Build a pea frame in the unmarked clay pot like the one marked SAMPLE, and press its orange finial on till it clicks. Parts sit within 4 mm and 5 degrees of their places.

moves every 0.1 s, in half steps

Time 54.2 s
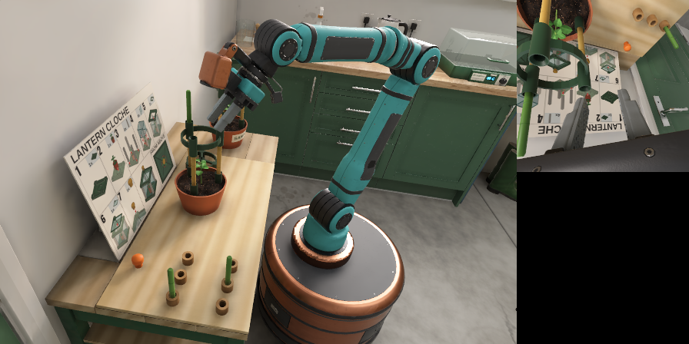C536 R484593419445578470549500413036

R562588373498468501500
R562590373498466501500
R558592374498466501500
R557592372498466501500
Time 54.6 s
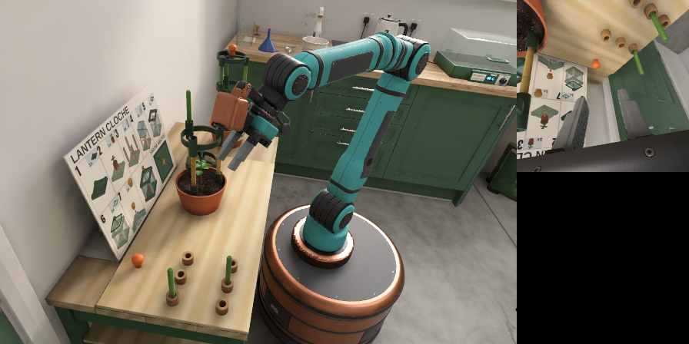C536 R493607400450577460563500422036

R554592374498468501500
R552596374500470500500
R547596378499472498500
R540596383499476498500
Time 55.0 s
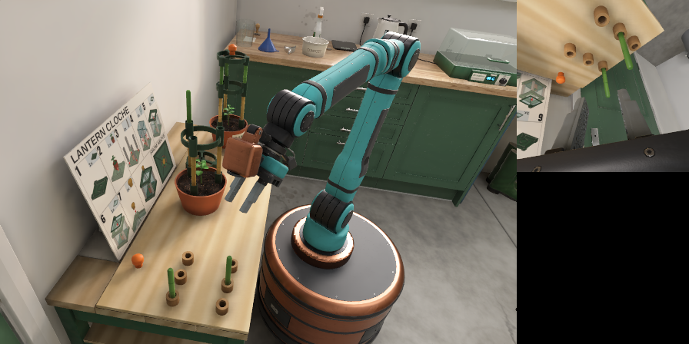C536 R500621381457577453574501433036

R527586402497480499500
R514572423498486501500
R505548452
R500526475
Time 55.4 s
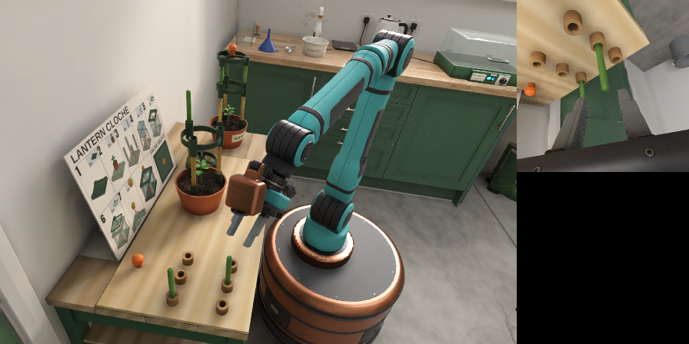C536 R503632369460577450579501438036

hold
hold
hold
R495514491
R487528481500498500500
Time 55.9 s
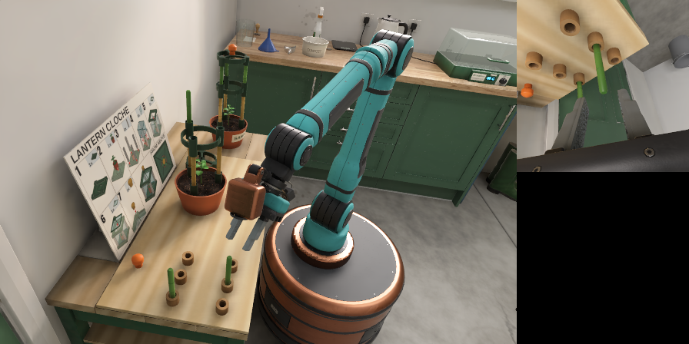C536 R502633369461577449579500439036

R479544471
R476548468
R479542471
R483534476
